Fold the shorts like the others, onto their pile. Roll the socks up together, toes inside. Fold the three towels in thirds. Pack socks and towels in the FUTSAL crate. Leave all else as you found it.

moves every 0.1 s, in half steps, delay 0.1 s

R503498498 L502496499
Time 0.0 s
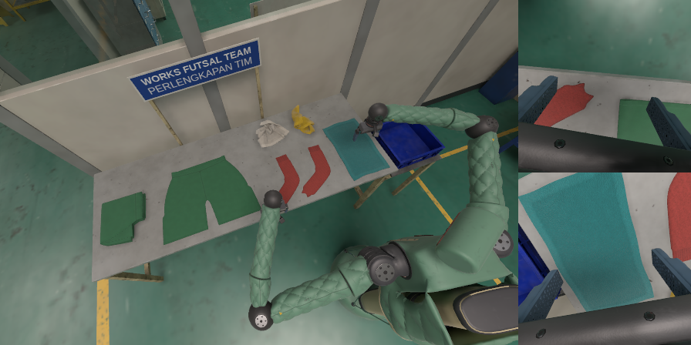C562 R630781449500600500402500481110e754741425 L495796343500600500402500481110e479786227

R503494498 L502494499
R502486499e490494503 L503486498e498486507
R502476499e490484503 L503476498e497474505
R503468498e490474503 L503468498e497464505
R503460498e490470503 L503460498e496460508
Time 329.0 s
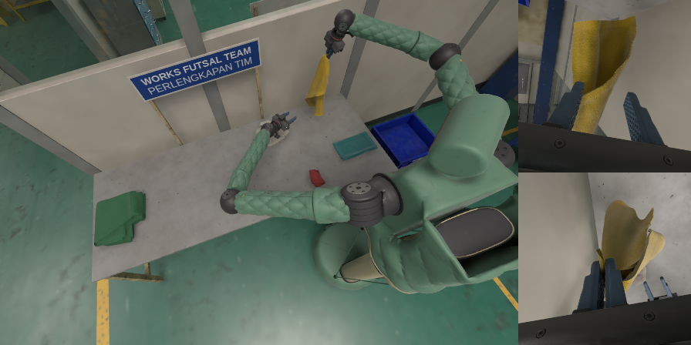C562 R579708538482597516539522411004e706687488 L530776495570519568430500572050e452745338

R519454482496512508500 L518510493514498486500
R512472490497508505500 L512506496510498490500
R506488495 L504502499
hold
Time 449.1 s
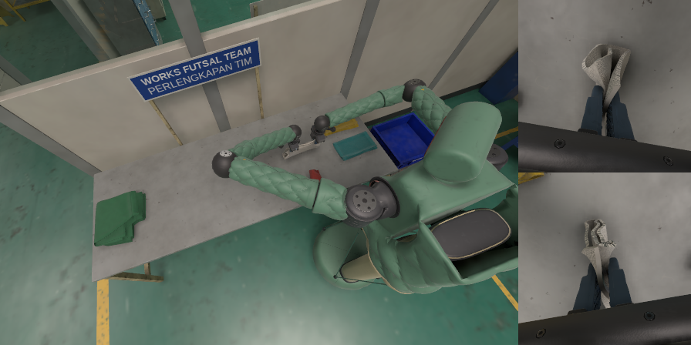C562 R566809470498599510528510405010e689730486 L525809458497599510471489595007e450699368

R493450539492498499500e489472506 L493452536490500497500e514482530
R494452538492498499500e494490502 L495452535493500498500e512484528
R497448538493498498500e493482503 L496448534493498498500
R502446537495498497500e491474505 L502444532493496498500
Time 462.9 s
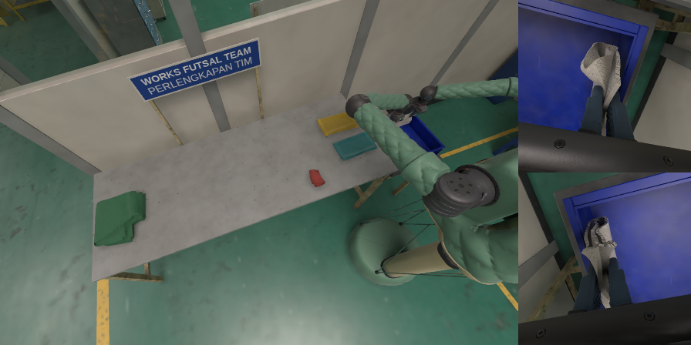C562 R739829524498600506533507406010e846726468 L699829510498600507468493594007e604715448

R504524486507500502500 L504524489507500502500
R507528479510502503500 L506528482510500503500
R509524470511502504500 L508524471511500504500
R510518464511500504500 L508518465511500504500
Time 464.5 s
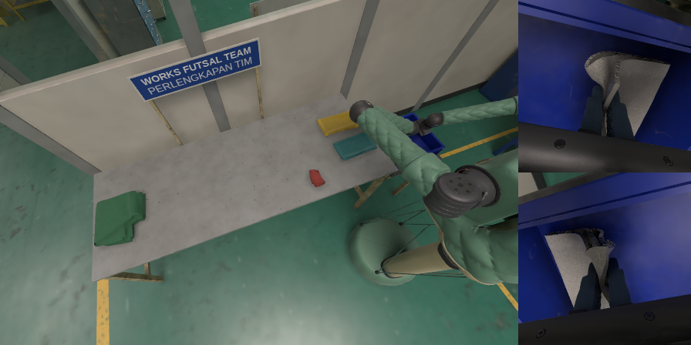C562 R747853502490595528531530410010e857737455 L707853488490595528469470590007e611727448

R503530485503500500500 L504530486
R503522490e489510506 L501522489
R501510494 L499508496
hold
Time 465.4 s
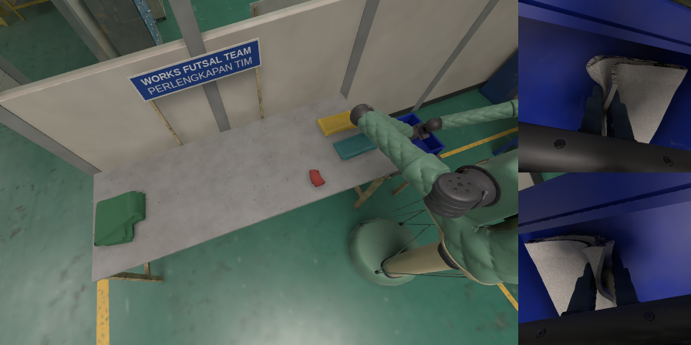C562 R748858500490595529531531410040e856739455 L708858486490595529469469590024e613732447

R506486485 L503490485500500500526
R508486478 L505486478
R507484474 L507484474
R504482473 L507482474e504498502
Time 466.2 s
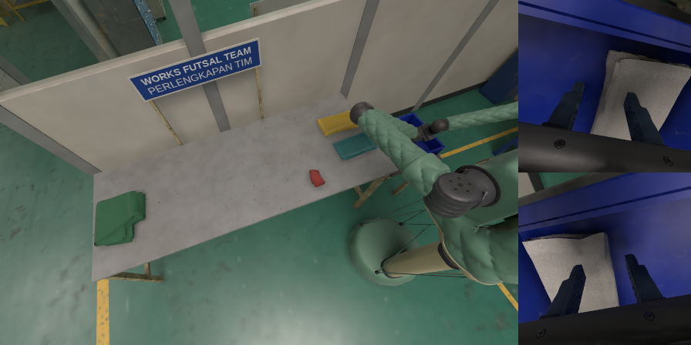C562 R751849492490596527531529409050e862734451 L710850478491596527469472591050e611727448

R493430498492500496500 L493432498492500496500e481458502
R490430497490500497500 L492430499490500497500
R489432499490500497500 L489430499490500497500
R488430497490500497500 L489430499490500497500
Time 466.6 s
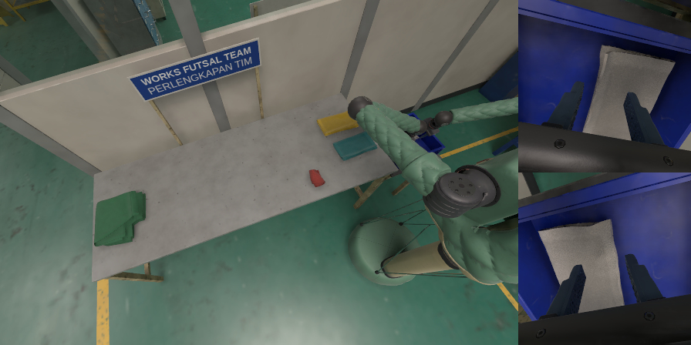C562 R749835492492598521531522408050e863728452 L709836478493598521469478592050e606717448

R486430498491500495500 L484430500492500496500
R484434500492500496500 L485434497492500496500e475462494
R488460497 L489460496
R496482498499500498500 L496484498
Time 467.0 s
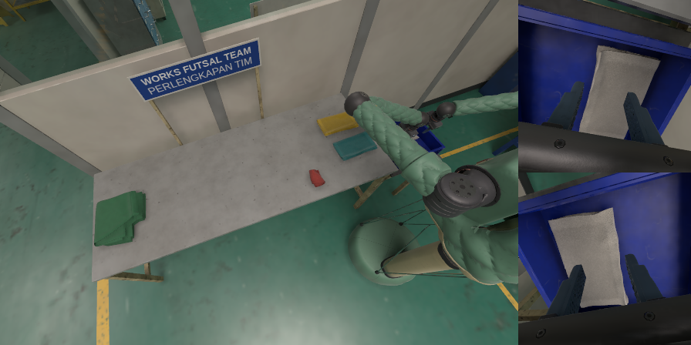C562 R746823492494599516532517407050e863724453 L706824478495599515468484593050e600709447

hold
hold
hold
hold
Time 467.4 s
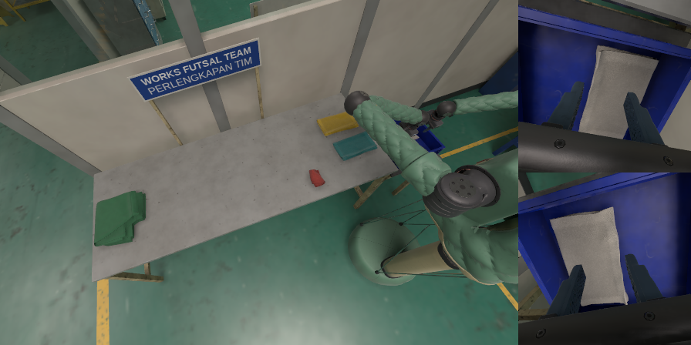C562 R746823492495599515532516407050e863724453 L706824478495599515468484593050e600709447

hold
R498498497
hold
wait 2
R481492492e484498518 L481492492
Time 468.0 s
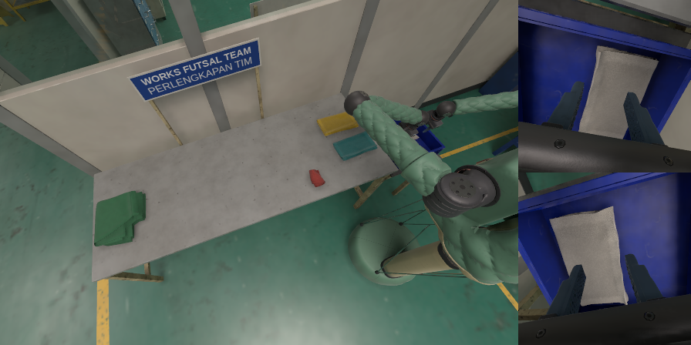C562 R746823492495599515532516407050e863724453 L706824478495599515468484593050e600709447

R460486486e470504529 L459484487
R433478480500500500500 L434478481
R416476475 L414476476
R405480471 L406480472498500501500e426478462
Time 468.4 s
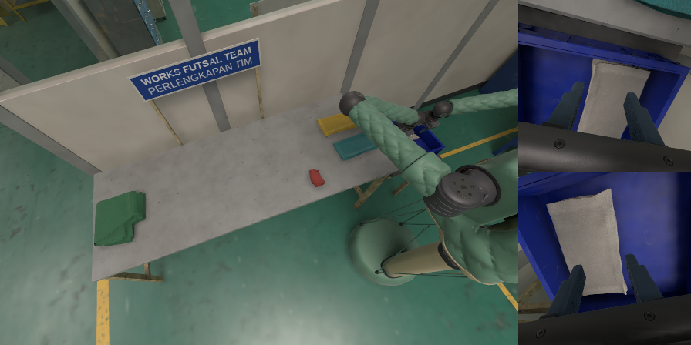C562 R734820489495599515532516407050e855726461 L694820475495599516468484593050e588705441

R407486470 L408486471e434476463
R409494470 L411492469e433484458
R412498470 L413498467e433492454
R410500467498498501500 L410500467500498500500e432494450
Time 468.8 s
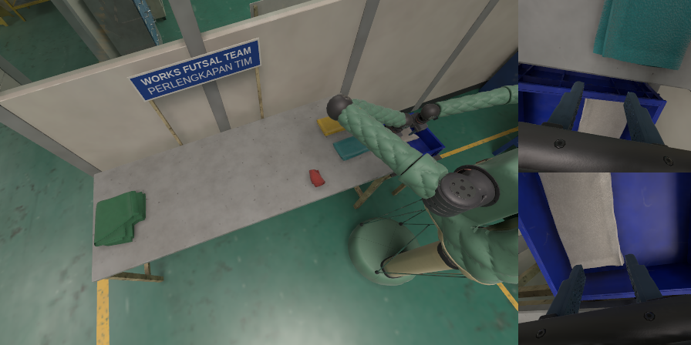C562 R714819483495599515532516406050e839732471 L674819469495599515468484594050e573700432

R410498467 L410500467e433490448
R408500468 L410502467
R408502468 L410502467
R410504467e401528533 L410504464
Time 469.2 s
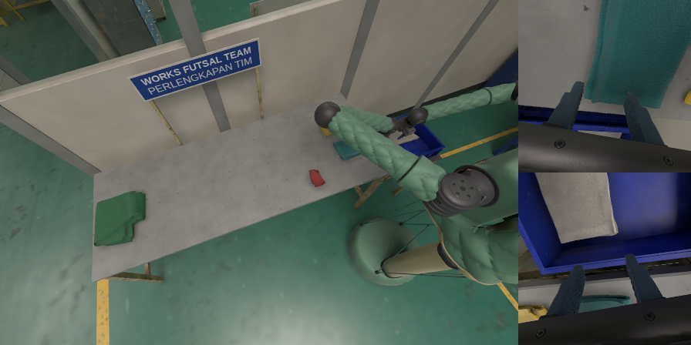C562 R695820476494599514532515407050e820739479 L655820463495599515467484593050e557698419

R410504467e401524530 L410504467e425526419
R409508470 L410510467e426532413
R412516470500498500500 L411518469497498500500e440526422
R415526473 L416528472e446544420
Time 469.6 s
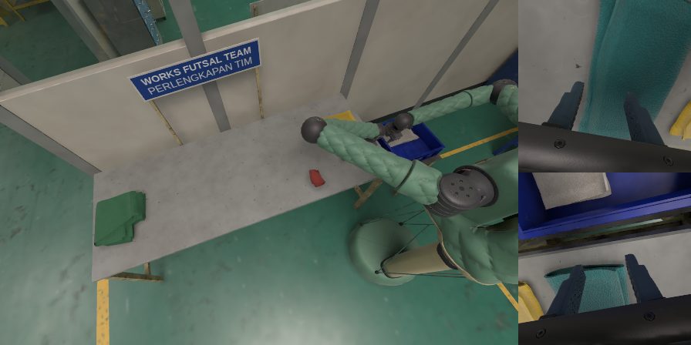C562 R676822470495599514533515407050e800744484 L636822456495599514467485593050e542702401

R423536477 L422536476e452546423
R439536482 L437536479
R459526487500500500500 L459524487
R481514492 L481512492
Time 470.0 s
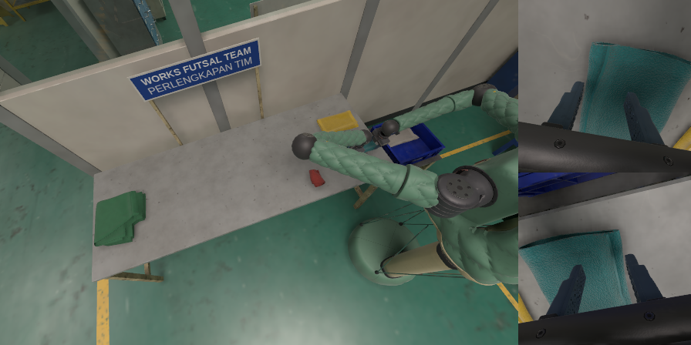C562 R662830466495599514533515407050e786751485 L622830452495599513467486593050e534708388

hold
L504496499
hold
hold
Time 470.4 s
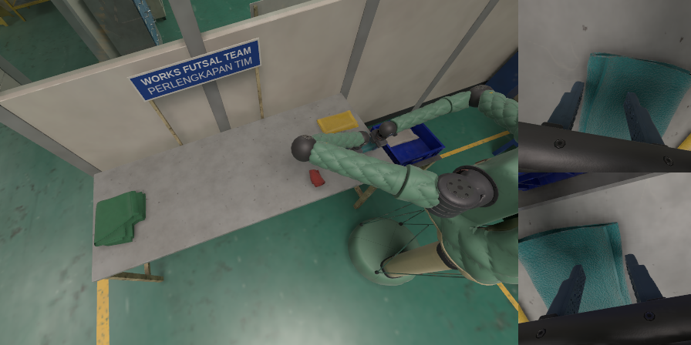C562 R661830466495599514533515407050e785751485 L621830452495599514467486593050e534708387

hold
R503498500 L503498500
L506498501
hold
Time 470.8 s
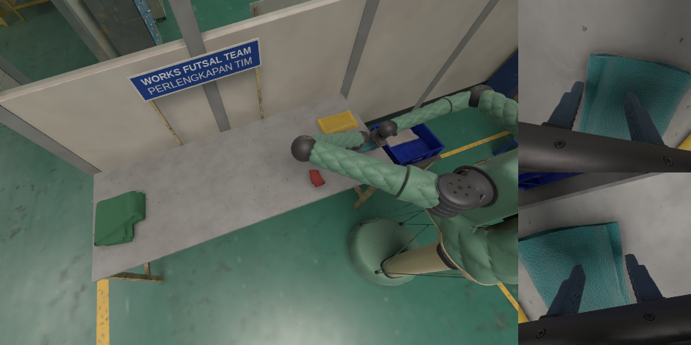C562 R661830466495599514533515407050e785751485 L621830452495599514467486593050e534708387

R504496499
hold
hold
R502504499 L502502499
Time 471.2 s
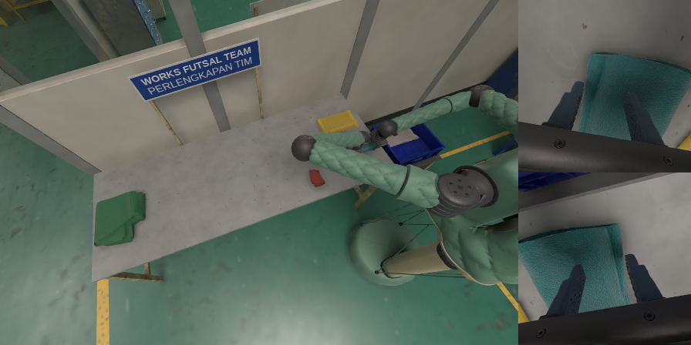C562 R661830467495599514533515407050e785751485 L621830452495599514467486593050e534709387

R502514499 L502512499
R502522499 L502522496
R502526499 L502526496500498500500
R502524499 L503524498
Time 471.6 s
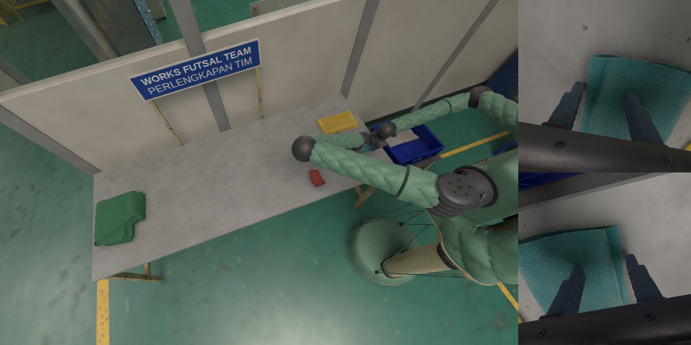C562 R661835467495599514533515407050e785753484 L621835452495599513466486593050e534711388

R502524499500498500500 L502522499
R502518499 L502516499
R503512500 L500510497
R503508500 L502506496
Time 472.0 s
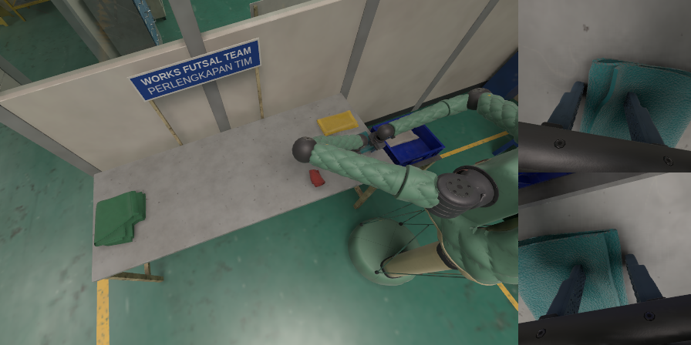C562 R661837467495599514534515407049e784755483 L621837452495599514466485593050e535713388

R502506499 L502504496
R502504499
L502502496
hold
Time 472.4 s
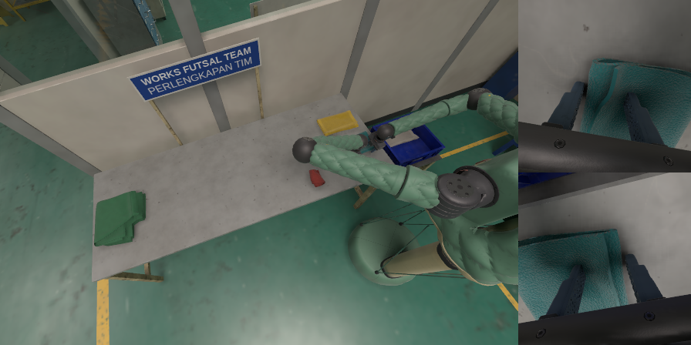C562 R661837467495599514534515407050e784755483 L621837452495599514466485593050e535714388

hold
R501502504504500502477 L500502503504500502477
R497500512512500506500 L496500511511500504500
R495500517515502506500 L494500515514500504500
R499500508
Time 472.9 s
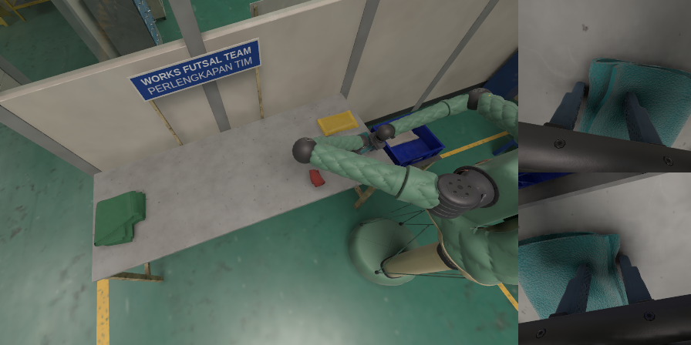C562 R660837468493598519534520408027e784755483 L621837453493598519466480592028e535715387

L501498502
L502498499501500502500
R504502499 L503500498
L503500498
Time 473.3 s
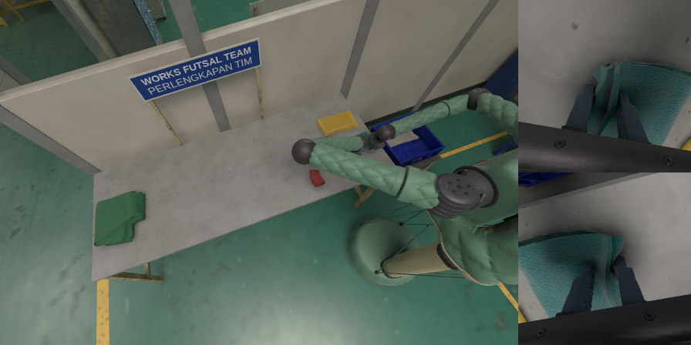C562 R660837469492597521533523408027e784755483 L620837454492597521467477591027e534715387

hold
hold
R503502500500500500490 L502500499500500500490
R502502506501500502490 L499500506500500500490
R500500510503500500490 L497500510503500500490
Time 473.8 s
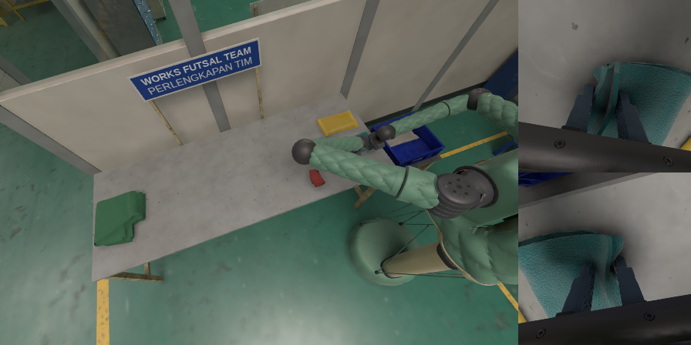C562 R660837470492597522533523409018e784755483 L620837455492597522467477591022e535715387

R501502507503500500491 L499500508503500500490
R501502504500500500491 L500500500501500502491
R503502500500500500494 L500500497498500501492
R503502500500500500494 L502502499498500501493
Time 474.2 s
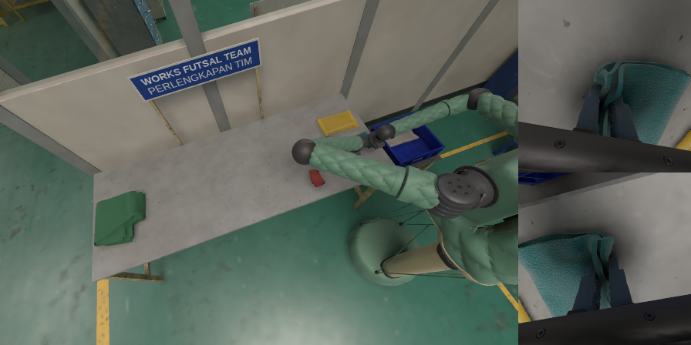C562 R659837471491597523533524409009e784755483 L620837456492597523467475591011e535715387

R504504499500500500495 L502502499500500500494
R504504499499500498495 L500502497500500500495
L500502497500500500495
hold
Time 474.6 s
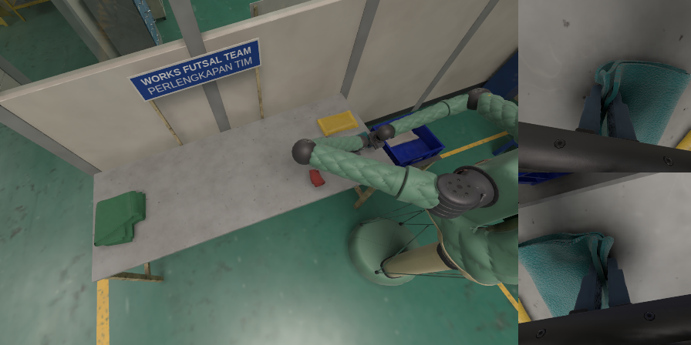C562 R659837471492597523534524409009e784755484 L620837456492597524467475591010e535715387

hold
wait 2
R504488502 L500486500497498500500
R502472506497500500500 L498470504494498499500
R500454513493500498500 L497452510492498499500
